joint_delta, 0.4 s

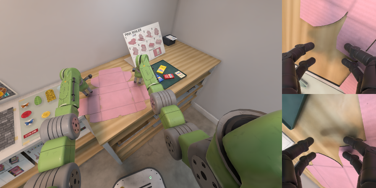R joints 3 35 43 21 156 84 -2, 771 -225 853, 45 -1 -89, -81 43 -41, 59, tips 18 -38 146, 18 37 146, -18 38 147, -18 -38 147. L joints -2 36 44 16 23 -82 50, 774 179 853, 46 0 -89, -81 -42 -41, 60, tips 18 38 146, 18 -38 147, -18 -38 147, -18 37 146. Torso joints 626. Base. Head -19 50. Camera 108 -25 1468, 61 -21 -77, -32 -95 0

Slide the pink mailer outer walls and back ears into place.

R486378600558476544497502t500500500i500502500m500500500r500500500 L494377611542512462520501i500499500m500499500r500504501 B500500500 E500500
